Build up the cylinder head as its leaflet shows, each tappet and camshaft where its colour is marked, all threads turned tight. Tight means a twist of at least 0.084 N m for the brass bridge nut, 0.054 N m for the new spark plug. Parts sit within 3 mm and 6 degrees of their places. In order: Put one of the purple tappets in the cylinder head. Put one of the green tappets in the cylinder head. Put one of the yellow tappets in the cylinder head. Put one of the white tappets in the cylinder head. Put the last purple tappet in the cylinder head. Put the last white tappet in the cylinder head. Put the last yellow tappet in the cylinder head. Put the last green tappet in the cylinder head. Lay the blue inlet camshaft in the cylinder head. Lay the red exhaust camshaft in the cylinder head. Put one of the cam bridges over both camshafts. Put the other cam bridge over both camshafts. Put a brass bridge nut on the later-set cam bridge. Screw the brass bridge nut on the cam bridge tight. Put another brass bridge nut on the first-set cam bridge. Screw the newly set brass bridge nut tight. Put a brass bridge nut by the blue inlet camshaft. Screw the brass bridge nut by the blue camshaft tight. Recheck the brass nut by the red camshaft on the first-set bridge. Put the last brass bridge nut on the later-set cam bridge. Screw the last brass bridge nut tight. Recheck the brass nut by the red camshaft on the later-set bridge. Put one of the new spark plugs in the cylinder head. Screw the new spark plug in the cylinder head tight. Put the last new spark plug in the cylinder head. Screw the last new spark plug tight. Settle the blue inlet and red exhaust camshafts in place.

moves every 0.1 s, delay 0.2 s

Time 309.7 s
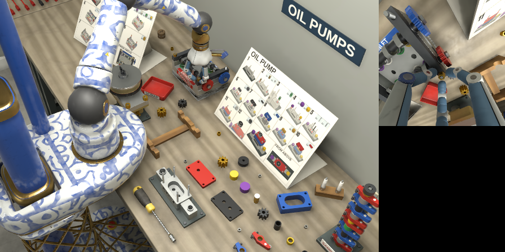C548 R513778560500600500447500415022t500481647i517509647m483510647e451671530

hold
R500493500t500498500i502501500m499500500e495498500
R501485498500499500500
R504480488500493500500
R509479477501484500500
R512485469501470500500
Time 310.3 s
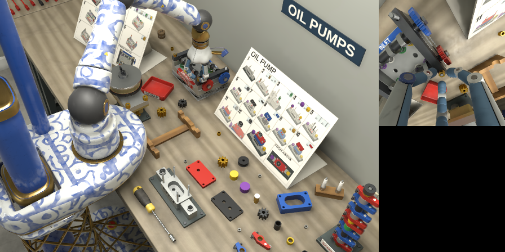C548 R513775560500600500447500415024t500480647i518510647m482510647e450669530

R513492465500459500500
R513498466500454500500
R512501469500452500500
R511502472500451499500
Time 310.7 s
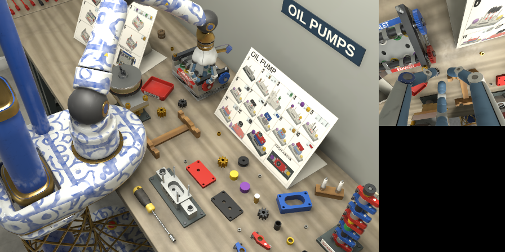C548 R518768547500600501487501401026t500479647i518510647m482510647e455660521

R511504473500450499500
R510506473500450500500
R510507474500450500500
R510509474500451500500
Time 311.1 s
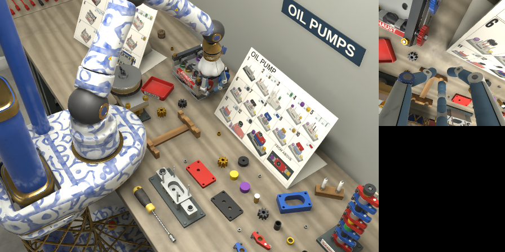C548 R523769534501600500558500419026t500479647i518510647m482510647e463655511

R510512474500451500500
R510516475500451500500
R510521475500452500500
R508526478500459500500
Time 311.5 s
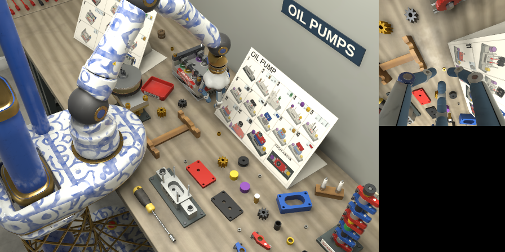C548 R527774523500600500598500482026t500479647i518510647m482510647e472654502

R506529483500466500500
R504527490500478500500
R502522495501488500500
R501513498
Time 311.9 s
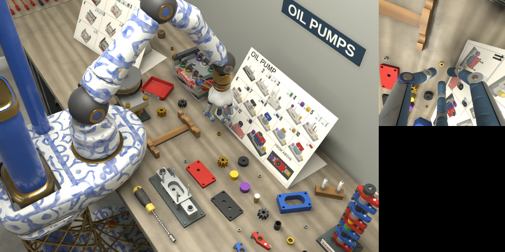C548 R531785513500600500590500544026t500479647i518510647m482510647e483658496

R500507499500499499500
hold
hold
hold
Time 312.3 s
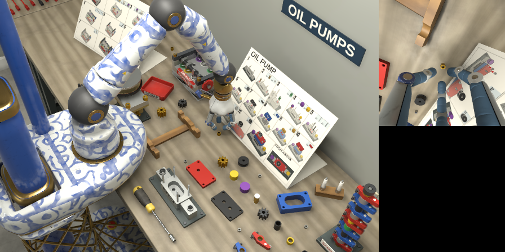C548 R532792512500600500584499554026t500479647i518510647m482510647e488662495

hold
R500500500
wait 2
R500505500
R501510501
R502516502500499500500
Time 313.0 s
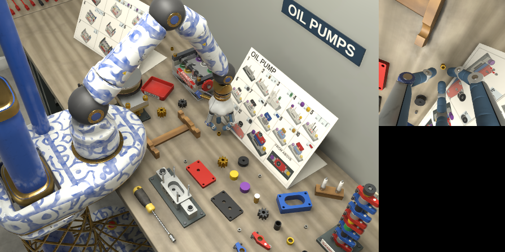C548 R532792512501600500584499554026t500479647i518510647m482510647e488662496

R501520502
R501518501
R500514500
R500510500
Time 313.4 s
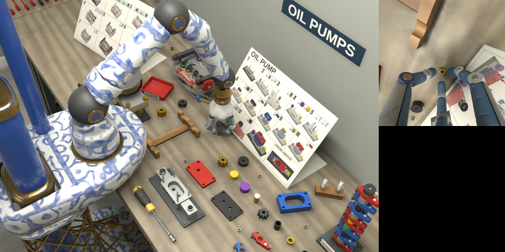C548 R532799513500600500584500554026t500479647i518510647m482510647e491667497

R500506500
hold
hold
hold
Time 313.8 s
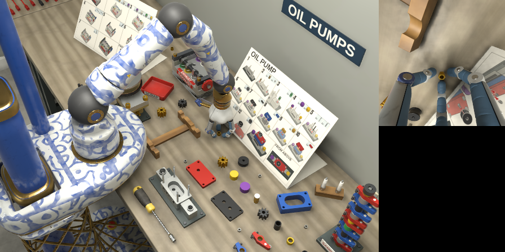C548 R532803513501600500584499554025t500479647i518510646m482510647e493670498

Rm499501500
Ri500501500
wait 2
R500501501t500505500i496498500m503498500
hold
R500500500m504498500
Rt500505500i496498500m504498500
Rt500505500i496498500m504498500
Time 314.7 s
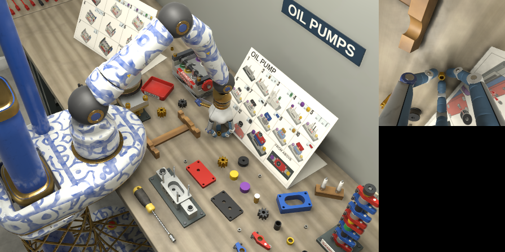C548 R532803513500600500584500554019t500483647i516509646m484509646e493670498

Ri496498500m504498500
Rt500505500i496497500m504498500
Rt500501500i498499500m502499500
Rt500504498i494496497m506497497
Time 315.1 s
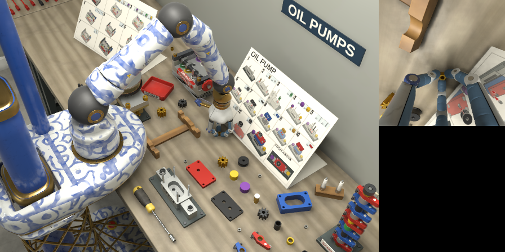C548 R532803513501600500584499554011t500488647i512507647m488507647e493670498

Rt500509495i488493493m512493493
Rt500513492i484491489m516491489
Rt500512493m515491490
R500499500
R500493500i486492491
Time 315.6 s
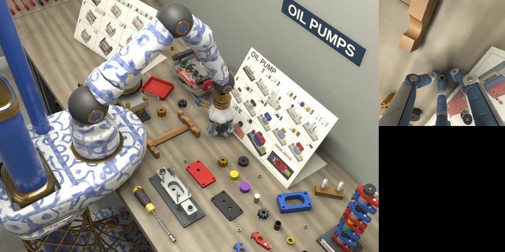C548 R532803513501600500584499554007t500489646i511506646m489506646e493670498

R500484501500499500500
R497472504500495500500
R493464509500490501500
R488460520500480500500
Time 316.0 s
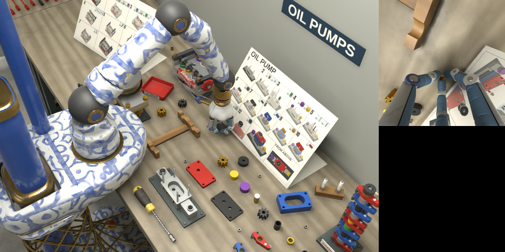C548 R532798513501600500583499556007t500489646i510506646m489506646e491667498

R485460529500469500500
R485465534499461501500
R487471537499457501500
R491477539500456500500
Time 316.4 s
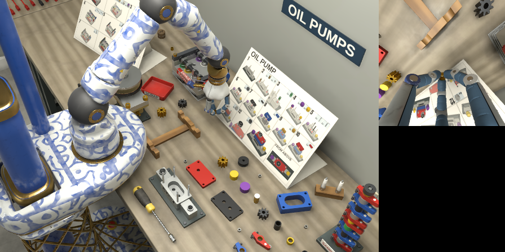C548 R526781523501600501557499582007t500489646i511506646m489506646e482656495

R494480539501455500500
R498483539500454500500
R502485540500453500500
R507487542500454501500e510516512
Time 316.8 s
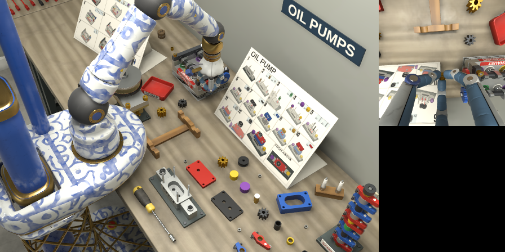C548 R523770541501600500491500600007t500489646i510506646m489506646e479654496

R511489543500455501500
R516491545501456500500
R522494544501460500500
R526500541501467500500
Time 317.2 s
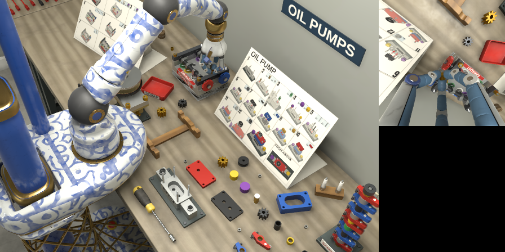C548 R526765560500600500428500570007t500489646i510506646m489506646e483661501

R527506536501476499500
R521511524501486499500
R513514514501494499500
R507511506501498499500
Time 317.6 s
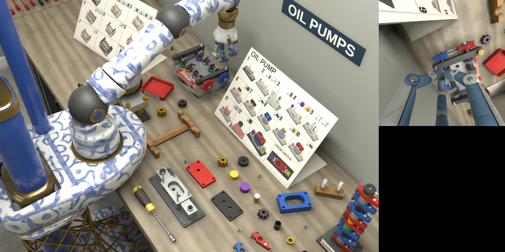C548 R537766576500600500405500531007t500489646i510506646m489506646e490680512

R503507503
hold
R500501500
hold
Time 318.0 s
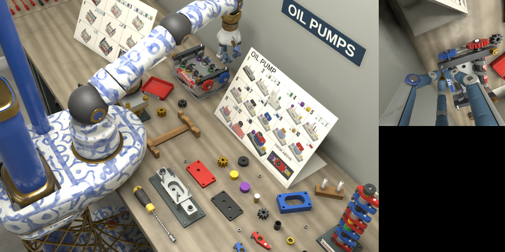C548 R540770579500600500404500528007t500489646i510506646m489506646e492689515

hold
hold
R500506500500497500500
R500512499500495500500
R501514499500496500500
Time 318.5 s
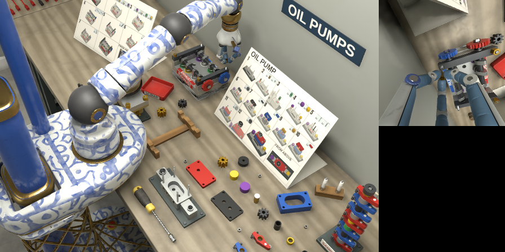C548 R540770579500600500404500528007t500489646i510506646m489506646e492689515

R501513500500497500500
R500511500
R500507500
hold
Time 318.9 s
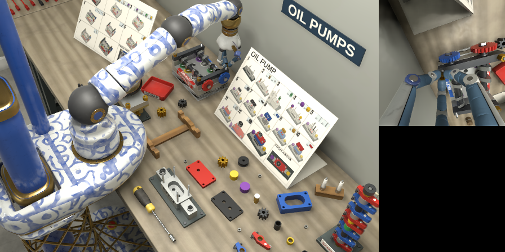C548 R540776579500600500403500522007t500489646i510506646m489506646e493692516

R500501500
hold
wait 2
R500501500500504500500
R500501500500509500500
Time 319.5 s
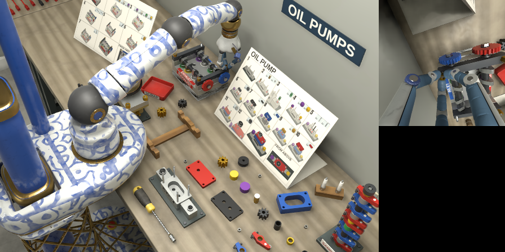C548 R540777578500600500402500522007t500489646i511506646m489506645e493693516

R500500500500518500500
R499500500500529500500
R499500500500541500500
R499500500500549500500
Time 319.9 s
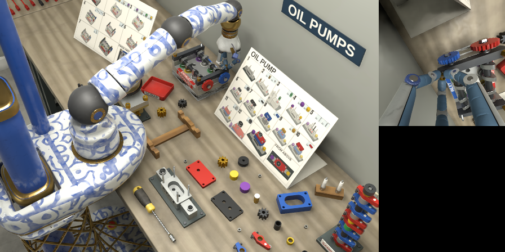C548 R540777578500600500407500536007t500489646i511506646m490506645e492693516

R499500500500551500500
R498500500500552500500
R498500500500553500500
R498500500500553500500
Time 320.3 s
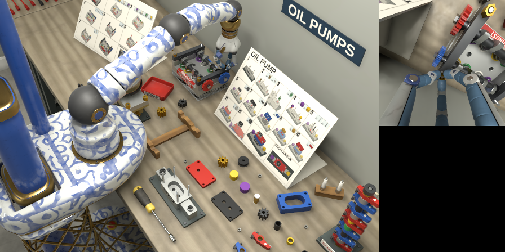C548 R540777578501600500452500588007t500489646i511506645m489506645e491691518

R498500501500552500500
R498500501500552500500
R499500501500552500500
R499500501500552500500
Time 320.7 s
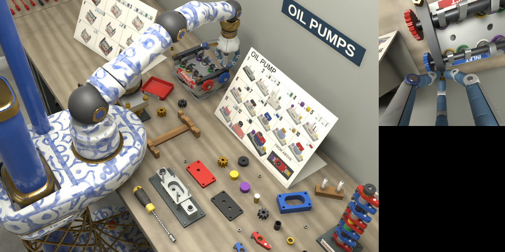C548 R540777578501600500530499595007t500489646i510506645m489506646e488690520

R499500502500553500500
R499500502500553500500
R499500502500552500500
R499500502501552500500
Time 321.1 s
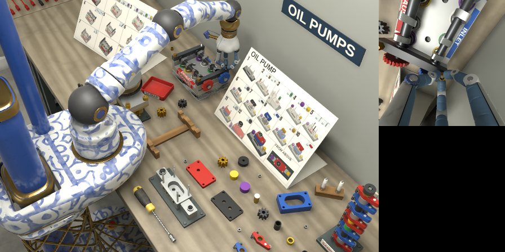C548 R540777578501600500590499544007t500489646i510506645m489506646e486691522

R499500502501552500500
R500500502500550500500
R500500502500540500500
R500500502500527500500
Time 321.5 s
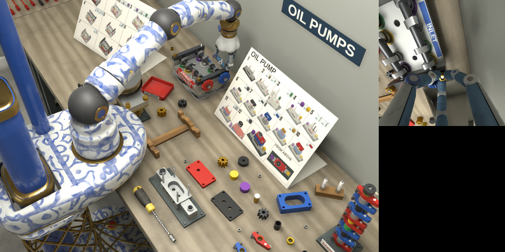C548 R540777579500600500594500466007t500490645i510507645m489507646e483691524

R500500501500514500500t500510495i487490492
hold
hold
R499500502500498500500t500508496i490493494m512493493
